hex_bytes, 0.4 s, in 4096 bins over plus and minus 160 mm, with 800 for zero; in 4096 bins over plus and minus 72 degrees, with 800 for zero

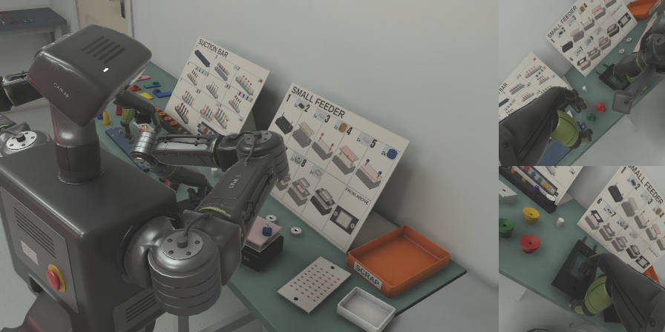R -121 725 1048, 2 100 1, 81 -2 58, 55, tips 15 12 124, 24 82 125, 6 82 125, -10 40 63, -22 40 58. L -251 596 1154, 0 100 1, -92 0 -40, 41, tips 15 -19 124, 24 -74 125, 7 -75 125, -10 -40 66, -21 -39 60. Base. Camera 1563, 2 50 87, 100 -5 0

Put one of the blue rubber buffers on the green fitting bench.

6F18584258018027726E180080080080080080080080080080080081F7FE7F180D800800800800800800928800800800800800800800800800800800800800800800800800800
